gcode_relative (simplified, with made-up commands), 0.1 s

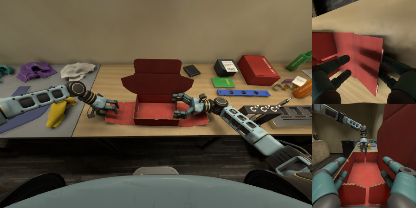R 432 -104 103, 4 100 -1, 100 -4 0, 83, tips 19 -50 131, 19 49 131, -19 49 131, -19 -49 131. L 442 238 26, -2 -49 -87, 3 87 -49, 57, tips 19 37 119, 19 -36 118, -19 -36 118, -19 36 119. Base. Head -1 56. Camera 121 0 585, 56 -1 -83, -1 -100 0

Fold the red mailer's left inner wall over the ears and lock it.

T1 G91 G1 X0.0 Y0.0 Z0.0 A0.0 B0.0 C0.0 S82.7
T2 G91 G1 X-0.1 Y-7.9 Z15.0 A-1.0 B-0.2 C0.0 S56.8
